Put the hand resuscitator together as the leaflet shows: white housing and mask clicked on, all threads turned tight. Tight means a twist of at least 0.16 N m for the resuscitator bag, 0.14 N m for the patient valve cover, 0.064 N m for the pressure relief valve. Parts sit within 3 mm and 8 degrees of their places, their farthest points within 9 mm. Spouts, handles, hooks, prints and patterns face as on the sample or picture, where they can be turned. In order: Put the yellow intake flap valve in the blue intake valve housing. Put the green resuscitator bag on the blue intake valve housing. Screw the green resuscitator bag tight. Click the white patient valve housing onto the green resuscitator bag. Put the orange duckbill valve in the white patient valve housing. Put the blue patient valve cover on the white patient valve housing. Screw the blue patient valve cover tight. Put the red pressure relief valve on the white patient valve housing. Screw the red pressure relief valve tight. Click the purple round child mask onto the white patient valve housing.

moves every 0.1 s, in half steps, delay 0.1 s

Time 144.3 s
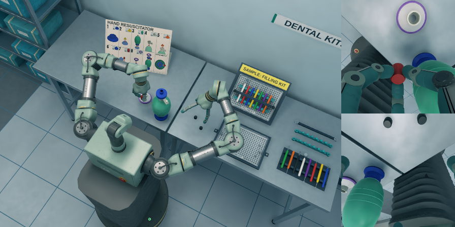C562 R547878452456590493487486402142t500418647i571541647m429541647e587838386 L474874473500600500557500582016t500515646i513492646m486491646e408829496

R402498576554410548500 L522350483500404500500
R408498571554420546500 L524352483500404500500
R419500562551432542500 L528358483500404500500
R437500548540448534500 L539374475500402500500
R455498531531464525500 L557394467500402500500
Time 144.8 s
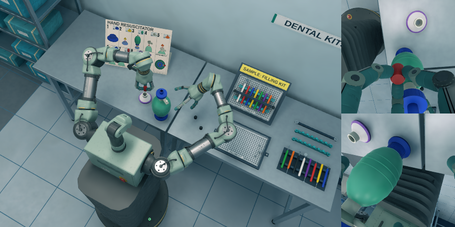C562 R529878466435575490540523411142t500418647i571541647m429541647e581845403 L479847470500600500497500600015t500515646i513492646m486491646e414812488

R474498517 L580426457500402500500t500482490i479512486m522515484e593460453
L600456446500404500500t500481489i477513484m524517482
L614484441500404500500
L616502438500404500500
L599520446500410500500
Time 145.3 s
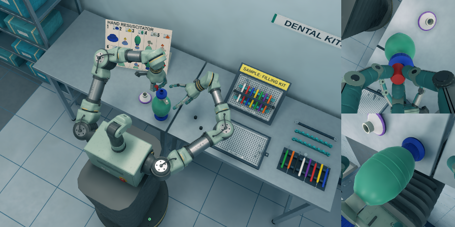C562 R524878469430571490547535419142t500418647i571541647m429541647e579849407 L496835462500600500438500578015t500515646i513492645m486491646e431803479

L576532457500420500500
L547536472500438498500
L524534485500456498500
L507524493500474498500t500486493i483509490m518513488
L500512496i484509491m517513489
